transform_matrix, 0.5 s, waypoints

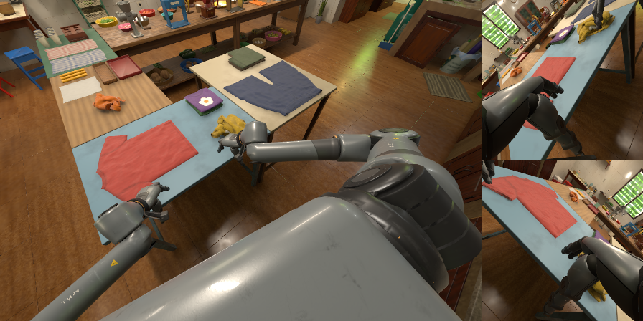R 501 -182 106, 1 0 -100, 91 42 1, 96, tips 17 -13 122, 29 106 123, 6 107 125, -18 107 121. L 419 134 104, 0 0 -100, -97 26 0, 96, tips 17 13 122, 29 -106 123, 6 -107 125, -18 -107 121. Base. Camera 113 -34 688, 49 -25 -83, -46 -89 0
right matrix: -0.424 0.906 0.006 0.501 0.906 0.424 0.001 -0.182 -0.001 0.005 -1.000 0.106; gripper: 0.096; thumb: 0.017 -0.013 0.122; index: 0.029 0.106 0.123; middle: 0.006 0.107 0.125; ring: -0.018 0.107 0.121
left matrix: -0.262 -0.965 0.001 0.419 -0.965 0.262 -0.004 0.134 0.003 -0.002 -1.000 0.104; gripper: 0.096; thumb: 0.017 0.013 0.122; index: 0.029 -0.106 0.123; middle: 0.006 -0.107 0.125; ring: -0.018 -0.107 0.121
base: 0.000 0.000 0.000

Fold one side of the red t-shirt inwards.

right matrix: -0.424 0.906 0.005 0.502 0.906 0.424 -0.001 -0.180 -0.003 0.004 -1.000 0.106
left matrix: -0.262 -0.965 0.002 0.418 -0.965 0.262 -0.006 0.136 0.005 -0.003 -1.000 0.104
base: 0.074 0.004 0.103
